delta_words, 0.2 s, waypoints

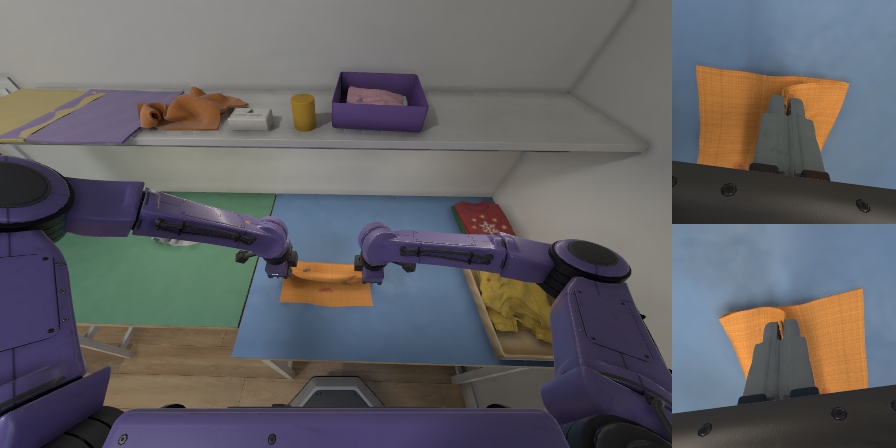R 94 610 306, 0 99 11, -5 11 -99, 3. L -149 611 322, 1 99 10, 5 -10 99, 3. Base. Head 0 50. Camera 660, 0 77 64, 100 0 0

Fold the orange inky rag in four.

R left 1 down 21 near 25 tipaway 2 close 3 L left 1 down 19 near 23 tipaway 2 open 3 B500500500
